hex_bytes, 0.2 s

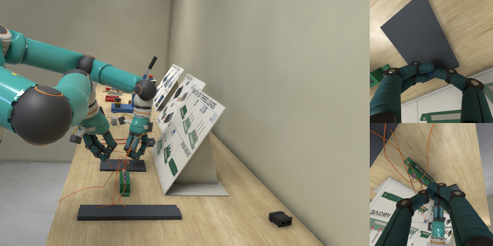R -193 328 977, 24 87 43, -91 5 40, 0, tips 0 -2 146, 12 1 147, -12 3 147. L -130 403 1182, -7 100 -3, 39 6 92, 2, tips 0 12 130, 12 -3 129, -12 -12 131. Base. Camera 435, 2 22 98, 100 -9 0

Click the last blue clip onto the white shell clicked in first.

86C73375D7747F876CFFF800800800800800800800800800800800800800800800FFF800800800800800800800800800800800800
